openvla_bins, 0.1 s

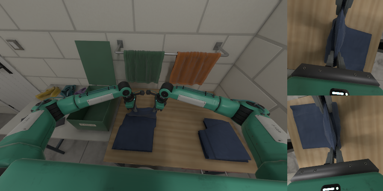R 76 103 701, -26 64 72, 7 -73 68, 7. L -57 102 708, 26 67 69, -8 73 -68, 11. Base. Camera 1555, 0 -68 -73

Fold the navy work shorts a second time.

127 135 121 128 128 128 10 128 135 121 128 128 128 12 128 128 128
